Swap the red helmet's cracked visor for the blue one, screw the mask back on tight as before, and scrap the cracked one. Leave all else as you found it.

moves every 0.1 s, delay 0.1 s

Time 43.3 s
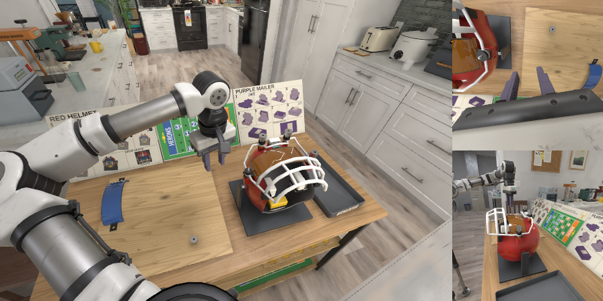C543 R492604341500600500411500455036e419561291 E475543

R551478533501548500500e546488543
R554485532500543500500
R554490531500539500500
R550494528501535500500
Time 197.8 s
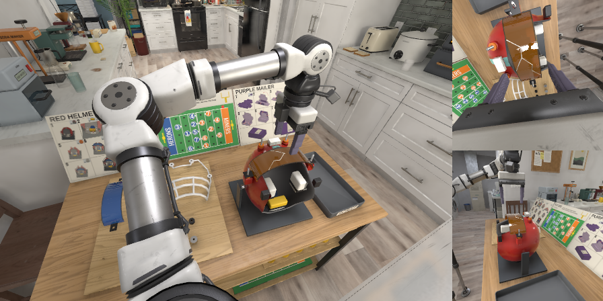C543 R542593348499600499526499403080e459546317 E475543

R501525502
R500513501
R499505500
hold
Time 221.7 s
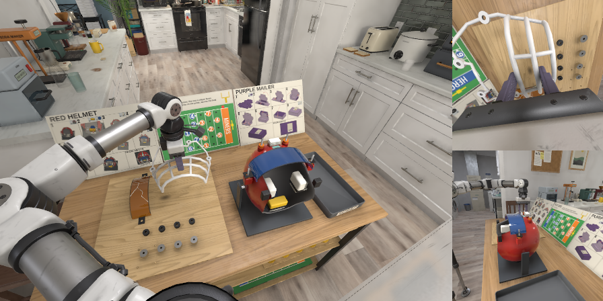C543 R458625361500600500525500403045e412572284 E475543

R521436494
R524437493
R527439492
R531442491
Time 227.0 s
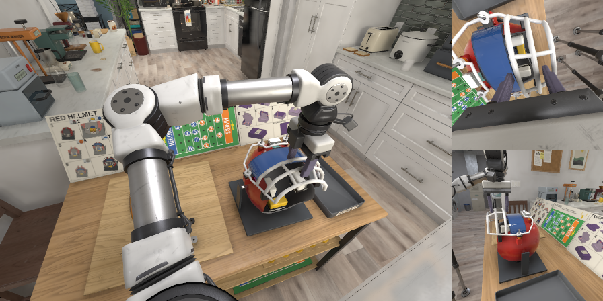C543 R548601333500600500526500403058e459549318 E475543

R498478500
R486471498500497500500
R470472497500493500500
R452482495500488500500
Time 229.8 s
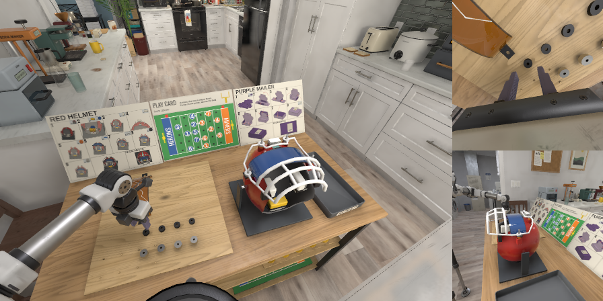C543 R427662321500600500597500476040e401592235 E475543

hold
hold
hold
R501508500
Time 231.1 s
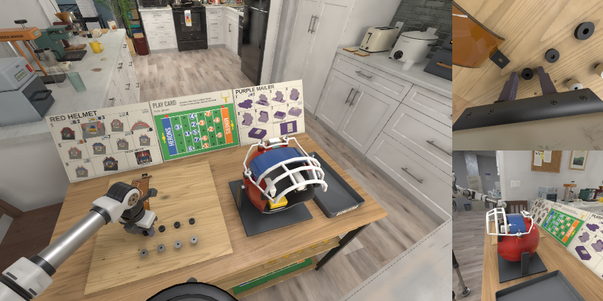C543 R427674320500600500597500476040e402597236 E475543

hold
hold
hold
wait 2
R500489500500501500500
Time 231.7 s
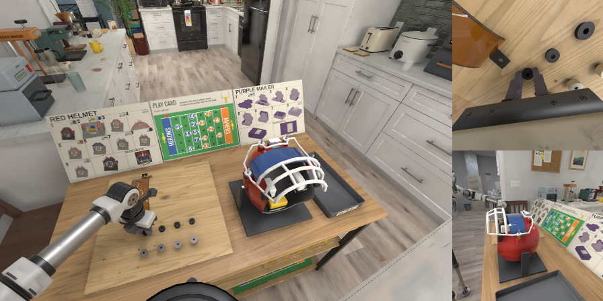C543 R427674320500600500597500476022e402597236 E475543

R501476500500502500500
R502459501500505500500e497481498
R504448502500507499500e497476499
R513442504500509499500e497471505
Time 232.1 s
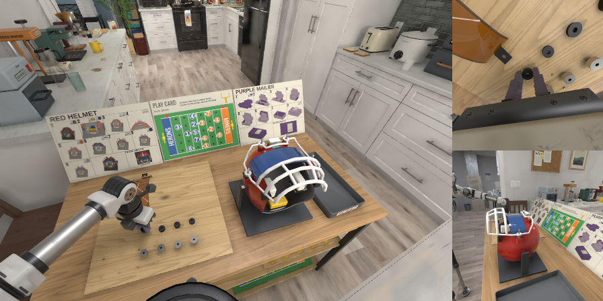C543 R427665321500600500596501472022e401593235 E475543

R525443507500511500500e498472515
R537449510499513500500
R544454513499514500500
R548457514500514500500
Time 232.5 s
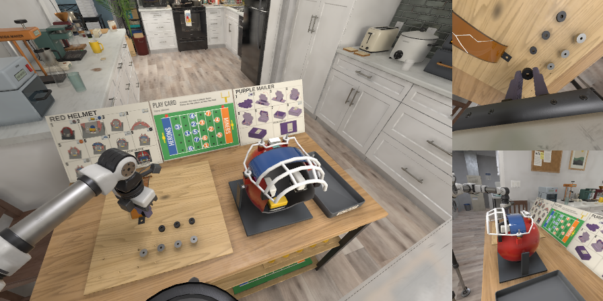C543 R436642323500600500591501458022e400581240 E475543

R549458514500514499500
R549459514500514499500
R550459514500514499500
R550459514500513500500
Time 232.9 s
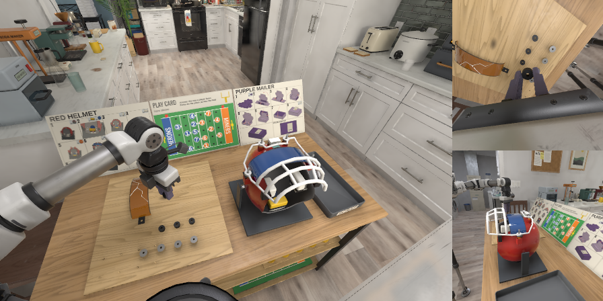C543 R456624329500600500580500441022e402572257 E475543

R550460514500513500500
R550461514500514500500
R551462514500514499500
R553466514500513499500
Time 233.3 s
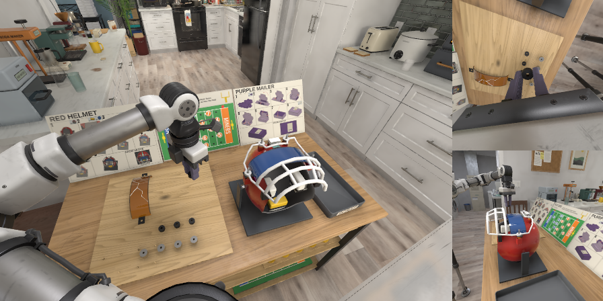C543 R477608334499600500567501426022e410561275 E475543

R556470514500512499500e535483547
R559476515500511500500
R561482515500510500500
R562488515500509500500
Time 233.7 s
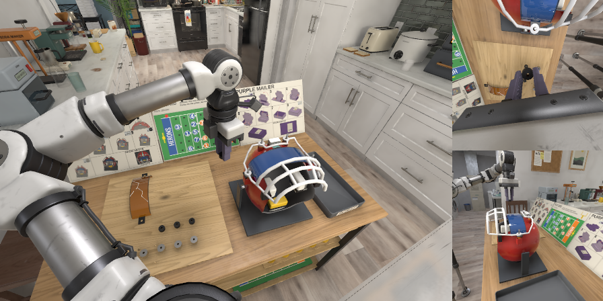C543 R500595340500600500553500415022e424553294 E475543

R563492515500508499500
R563495516501507499500
R563497516501507500500
R562498515501507500500
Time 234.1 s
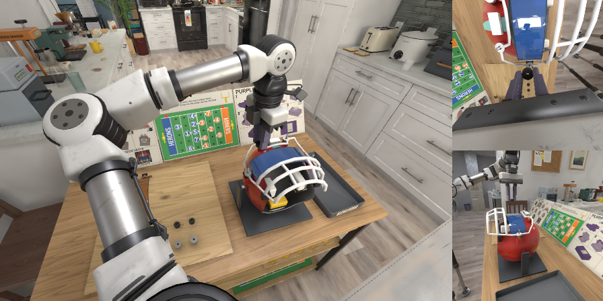C543 R526591346500600499543500410022e445548310 E475543

R563498515500507500500
R563498515500507499500
R562500515501507499500
R555512514501506500500
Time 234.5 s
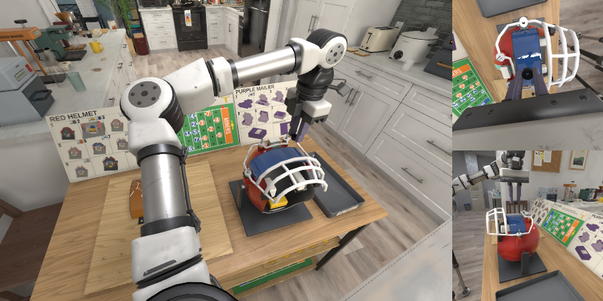C543 R552590352500600499533499406022e470547321 E475543

R546525511501505500500
R527538508
R509544504
R499537502
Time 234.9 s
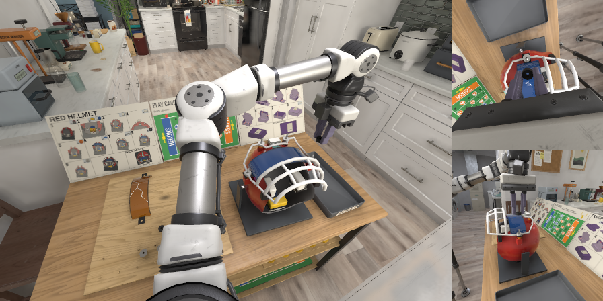C543 R571598356499600500526500403022e488552325 E475543

R498525501
R499512500
R499505500
hold
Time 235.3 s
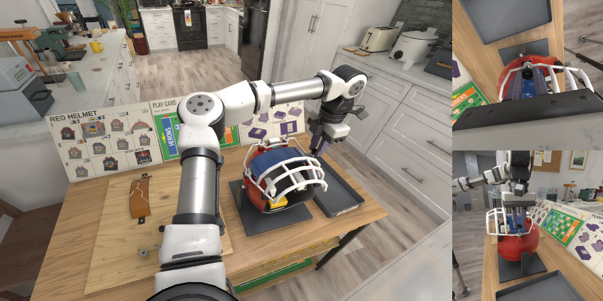C543 R571610357500600500526500404022e486557327 E475543

hold
hold
R500502500
R500505500
R500506500
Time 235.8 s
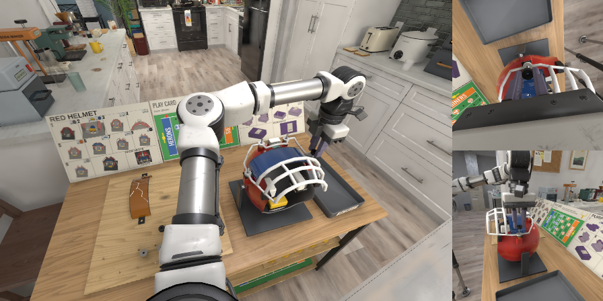C543 R571610357500600500526500404022e486557327 E475543

R500506500
R500506500
R500506500
R500506500
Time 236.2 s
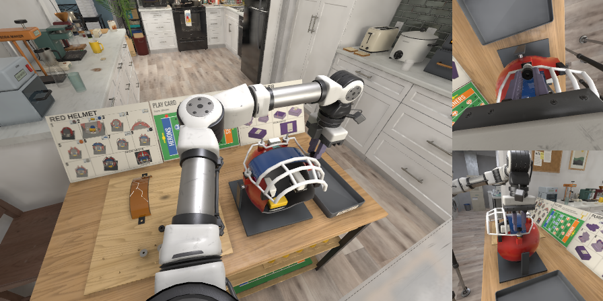C543 R571613357500600500526500404022e486558327 E475543

R500506500
R500506500
R500506500
R500505500
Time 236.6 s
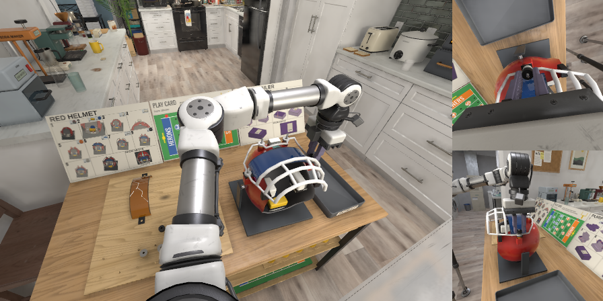C543 R571615357500600500526500404022e486560327 E475543

R500503500
hold
hold
R500501500500501500511
hold
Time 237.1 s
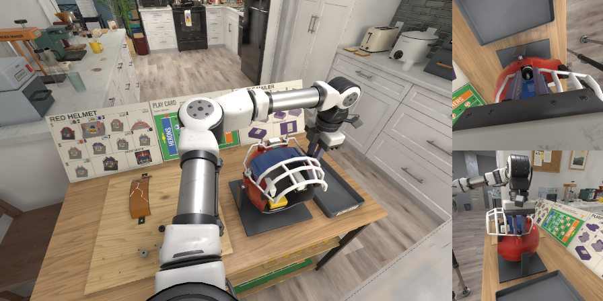C543 R571616357500600500526500404022e486560328 E475543

R500501500500500500500
hold
hold
hold
R500489500
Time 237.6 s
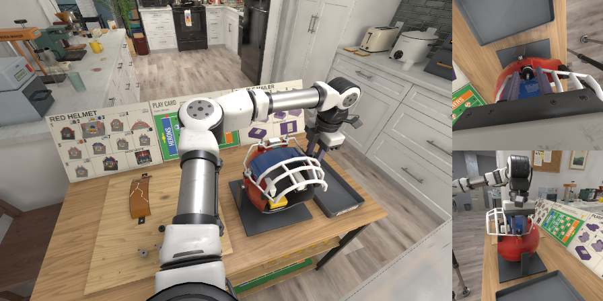C543 R571617357500600500526500403033e486560328 E475543

R500476499
R500459499
R498449498
R486449496500498500500
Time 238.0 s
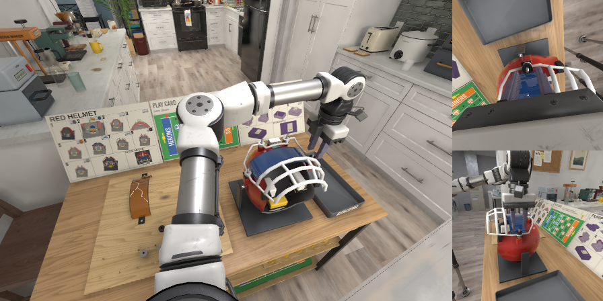C543 R571605357500600500526500403033e486553326 E475543

R471458493500495500500
R453476490500492500500e456489490
R443493487500490500500
R437502486499490500500
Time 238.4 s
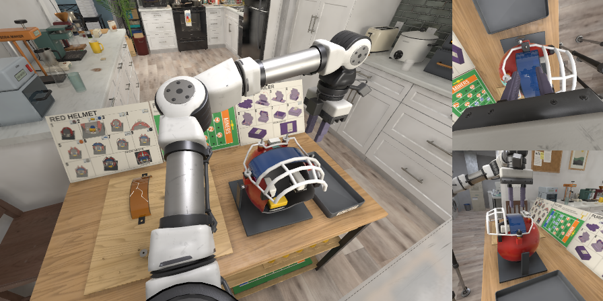C543 R560591354500600501532501405033e477548323 E475543

R437503486499490500500
R437504485499489500500
R437504485499489501500
R437504485499489501500
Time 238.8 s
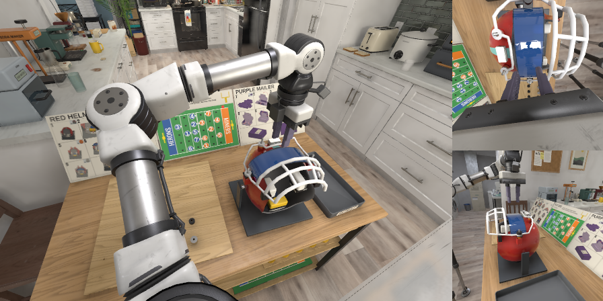C543 R534592348501600501546500411033e452548314 E475543

R437506485500489500500
R438510485500489500500
R438515485499489500507
R441522486499488501500e459517459
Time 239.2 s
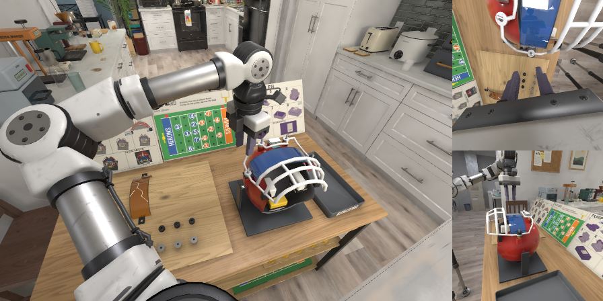C543 R508594342501600501559500419033e430550299 E475543

R443528486499487501500e463521459
R447534486499487501500
R450538486500487500500
R453542487500487500500
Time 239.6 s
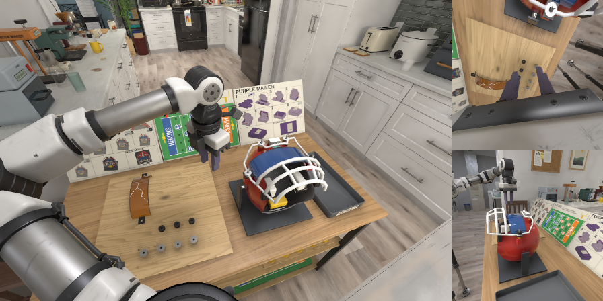C543 R485605336500600500573500431040e414558282 E475543

R454544487500487500500
R455545487500487501500
R455545487500487501500
R455545487500488500500
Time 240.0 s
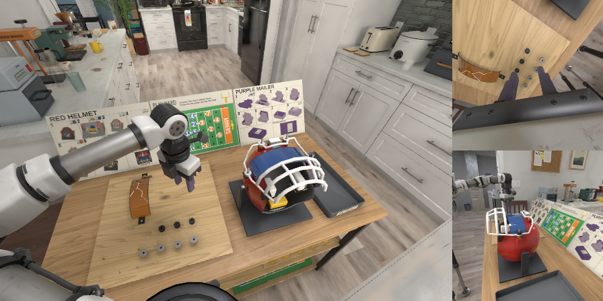C543 R463625330500600500585500448040e403570260 E475543

R456545488500488500500
R458548488500488501500
R463551489500489501500
R475553492500493500500
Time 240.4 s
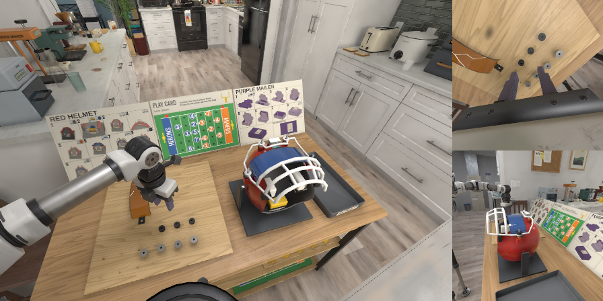C543 R448642326500600500592500462040e401577249 E475543

R486551496500496500500e500529491
R495541499
R498528500
R500513500
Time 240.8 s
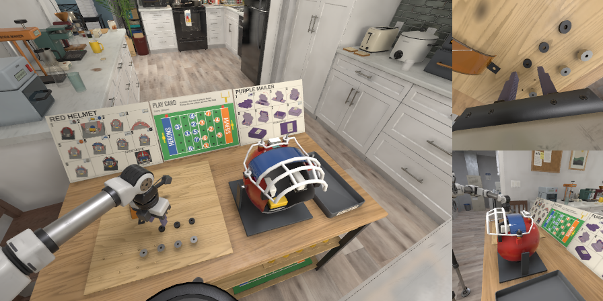C543 R440662324501600500595499469040e401588244 E475543

hold
hold
R500500500
R500502500
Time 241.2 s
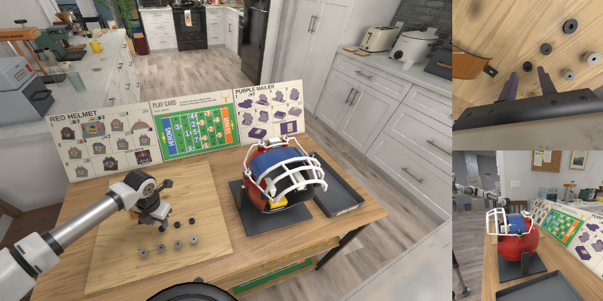C543 R440666324500600500595500469040e401590245 E475543

R500509500
R500517500
R500521500
R500519500
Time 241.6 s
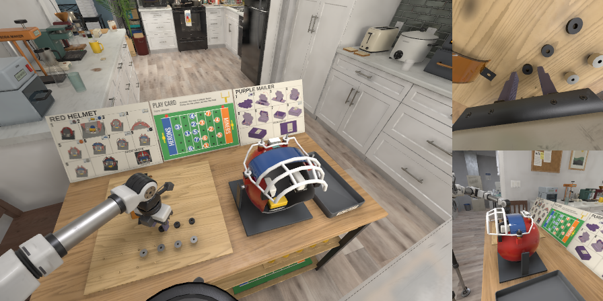C543 R440670324500600500595500469040e401591245 E475543

R500511500
hold
R500500500
R500500500500500500460
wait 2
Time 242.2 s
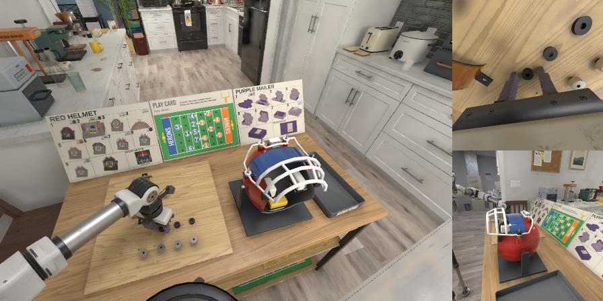C543 R440674324500600500595500469040e401594245 E475543

hold
hold
hold
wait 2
R500489500
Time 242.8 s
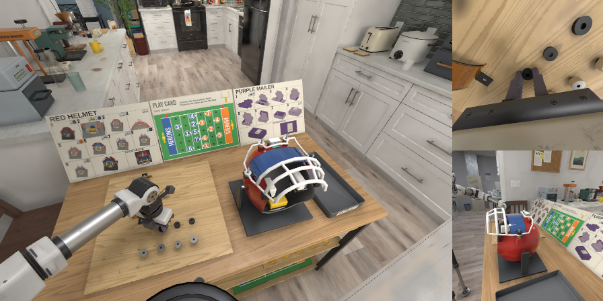C543 R440674324500600500595500469021e401594245 E475543

R500475500500501500500
R502458500500503500500
R505446501500504500500e498474499
R514440504500505500500e499472506
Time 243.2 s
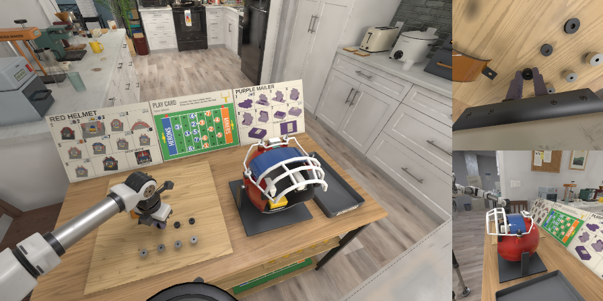C543 R441665324500600500594500467021e401588245 E475543

R523441507500505500500
R534445510500506500500
R541448512500507500500
R545451513499507500500
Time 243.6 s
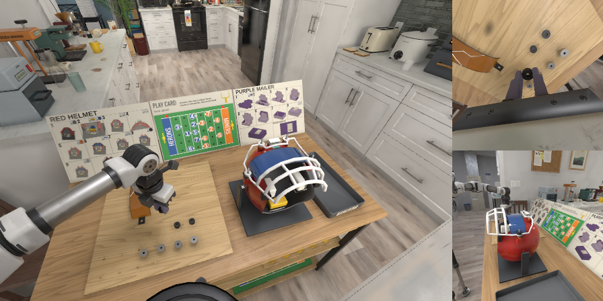C543 R449641326500600501592501460021e401577250 E475543

R546452514499507499500
R547453514500507499500
R546453513500507499500
R547454513500507500500
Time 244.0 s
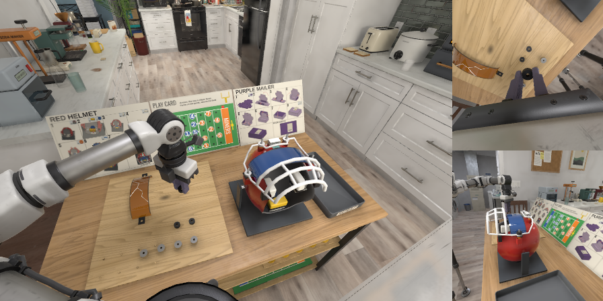C543 R468621331500600500587500451021e406566266 E475543

R548456515500507500500e525477543
R550460517500506500500
R552464520500506499500
R555471523500506499500
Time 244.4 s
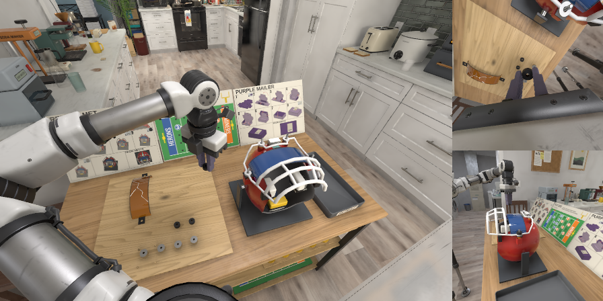C543 R487603337499600500582501443021e416555284 E475543

R556477526500506500500
R557485528500505500500
R558491530501504500500
R558495532501504500500
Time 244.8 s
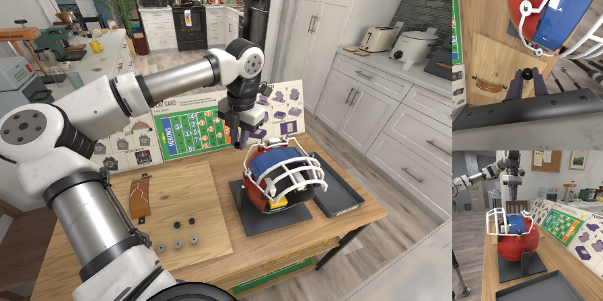C543 R510592348499600499577500436021e434548302 E475543

R557496533501504500500
R557497533501504499500
R556499531501504499500
R547507526501503500500
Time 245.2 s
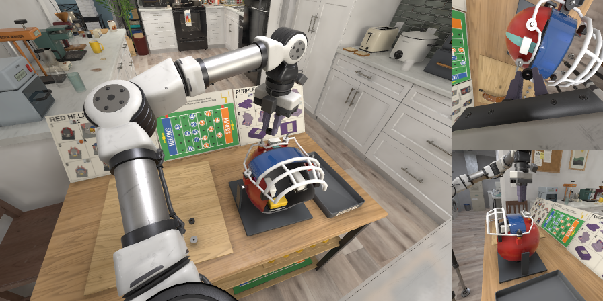C543 R534590361500600499573500432021e458546317 E475543

R535516520501502500500
R518521512
R505520506
R499513501
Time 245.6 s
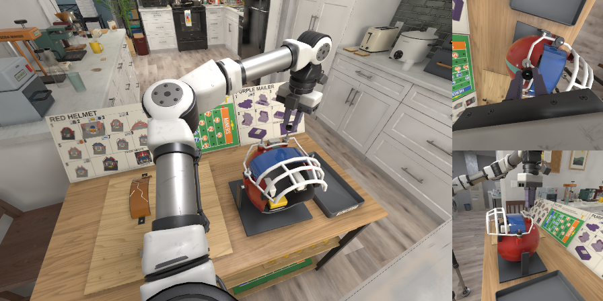C543 R550595369499600500571500429021e474550323 E475543

R499505500
hold
hold
hold
R499503501
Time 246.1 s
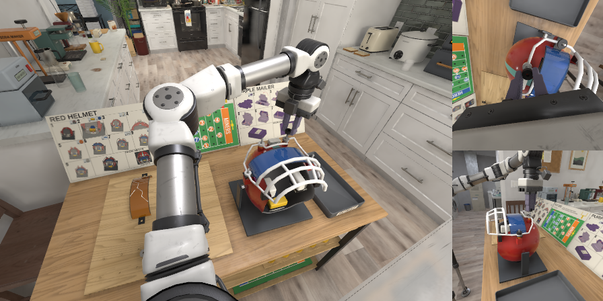C543 R550598369500600500571500430021e473551323 E475543

R499505501
R499506500
R500506500
R500506500
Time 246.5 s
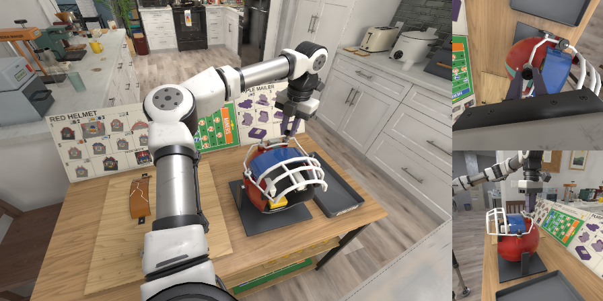C543 R550600369500600500571500430021e473552323 E475543

R500506500
R500506500
R500506500
R500506500
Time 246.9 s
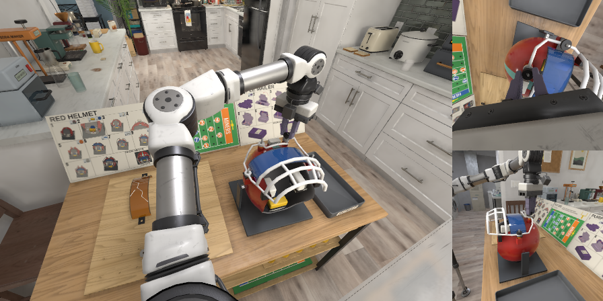C543 R550603369500600500571500430021e473553324 E475543

R500506500
R500505500
R500503500
hold
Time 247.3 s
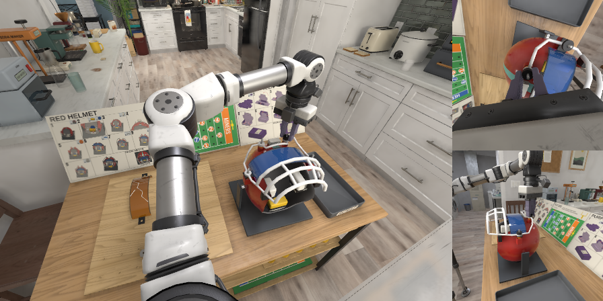C543 R550605369500600500571500430021e472554324 E475543

hold
R500501500500500500512
hold
hold
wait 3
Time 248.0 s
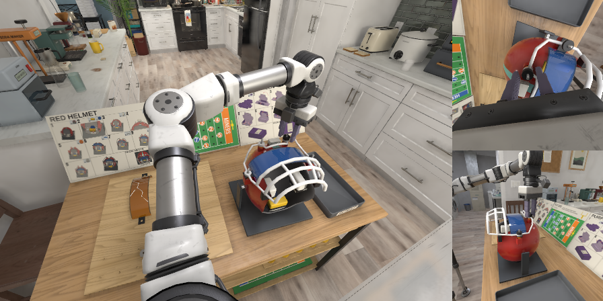C543 R550605369500600500571500430033e472554324 E475543

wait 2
R500489500
R498477499
R490466494
R477465487500501500500
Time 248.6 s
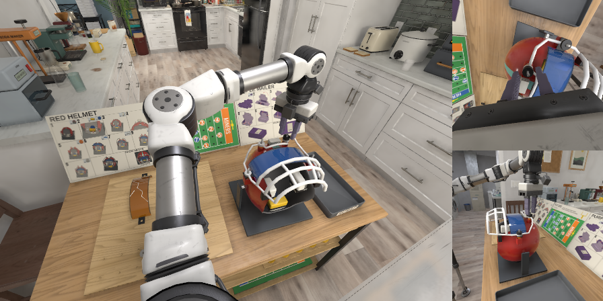C543 R549600369500600500571500430033e472552323 E475543

R461477479e461490484
R449493473
R443503469499501500500
R442504468
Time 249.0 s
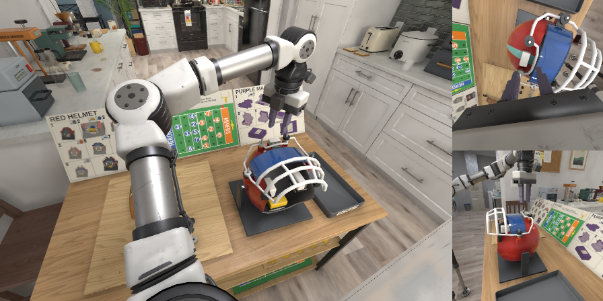C543 R535591362500600501570501429033e458547317 E475543

R442505468
R442507468
R443513470499501500500
R444520472499501500508
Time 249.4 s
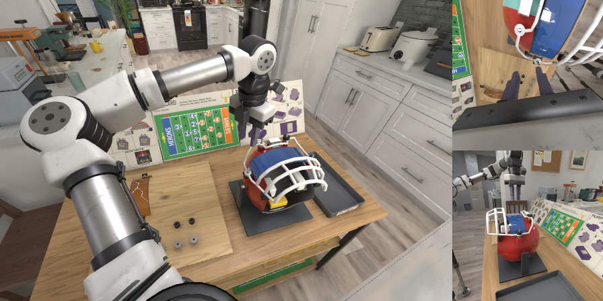C543 R511593348500600501570500428033e435548303 E475543

R446529475499501501500e457524460
R448536478499501501500
R452543482
R456547485500501500500
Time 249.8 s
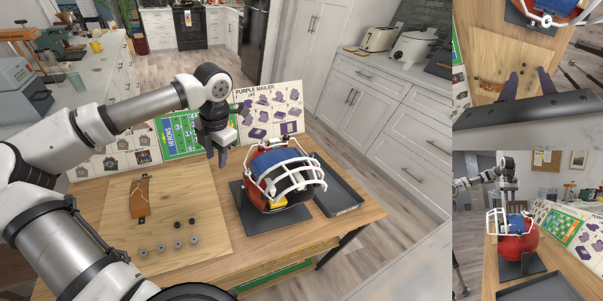C543 R489604338500600500568500427041e416558286 E475543

R459550487500501500500
R460551488
R460552489499501501500
R461553489
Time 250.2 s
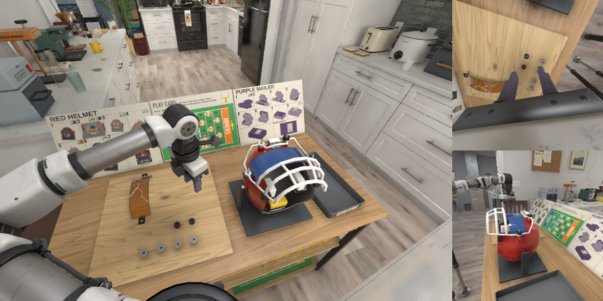C543 R472624332500600500568500426041e406570270 E475543

R464554490500501500500
R468555491
R477556493500501501500e497529482
R487554496e499529490
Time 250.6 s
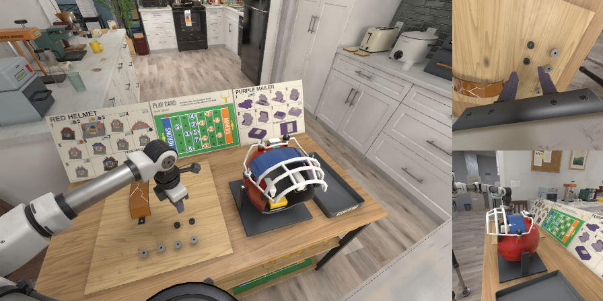C543 R457647328501600500567500425041e402582257 E475543

R495543498
R498529499
R500514500
hold
